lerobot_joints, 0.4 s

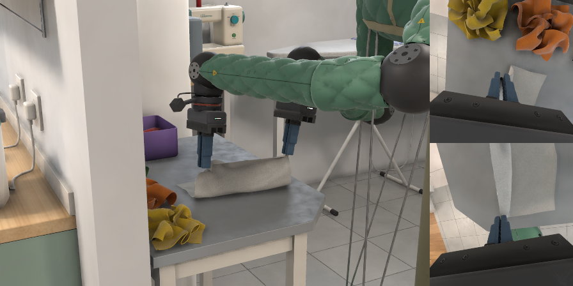R joints -5 -1 -40 121 -6 -100 26, 469 117 100, 25 18 -95, 21 -97 -13, 2. L joints 50 38 -76 106 47 -92 76, 687 146 100, 11 15 -98, 21 -97 -13, 8. Torso joints 891. Base. Camera 1018 1443 560, -25 -92 -30, -96 27 -2
{"right_j1.pos": -5.3, "right_j2.pos": -1.4, "right_j3.pos": -39.9, "right_j4.pos": 121.0, "right_j5.pos": -5.6, "right_j6.pos": -99.8, "right_j7.pos": 26.1, "right_grip.pos": 2, "left_j1.pos": 49.6, "left_j2.pos": 37.8, "left_j3.pos": -76.0, "left_j4.pos": 105.7, "left_j5.pos": 46.9, "left_j6.pos": -92.2, "left_j7.pos": 76.4, "left_grip.pos": 7, "t1.pos": 891.5, "forward.pos": 0.0, "left.pos": 0.0, "turn_left.pos": 0.0}

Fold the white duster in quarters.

{"right_j1.pos": -7.5, "right_j2.pos": 0.3, "right_j3.pos": -33.7, "right_j4.pos": 122.9, "right_j5.pos": 3.7, "right_j6.pos": -95.9, "right_j7.pos": 23.8, "right_grip.pos": 0, "left_j1.pos": 51.4, "left_j2.pos": 32.2, "left_j3.pos": -78.6, "left_j4.pos": 101.7, "left_j5.pos": 45.2, "left_j6.pos": -99.1, "left_j7.pos": 77.7, "left_grip.pos": 6, "t1.pos": 891.3, "forward.pos": 0.0, "left.pos": 0.0, "turn_left.pos": 0.1}
